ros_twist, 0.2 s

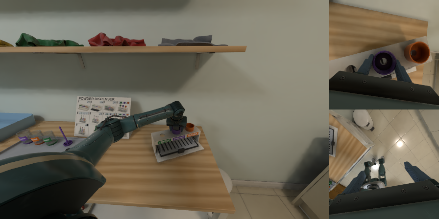R 404 -255 497, 0 0 -100, 0 -100 0, 110. L 614 307 127, 39 18 -90, 43 -90 1, 57. Base. Head 34 27. Camera 105 51 552, 74 50 -45, 56 -83 0

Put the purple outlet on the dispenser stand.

right_twist: {linear: {x: 0.000, y: 0.000, z: 0.000}, angular: {x: 0.00, y: 0.00, z: 0.00}}
right_gripper: {position: 0.110}
left_twist: {linear: {x: 0.001, y: 0.001, z: -0.027}, angular: {x: 0.00, y: 0.00, z: 0.00}}
left_gripper: {position: 0.054}
cmd_vel: {linear: {x: 0.000, y: 0.000}, angular: {z: 0.00}}
head: {pan: 0.00, tilt: 0.00}
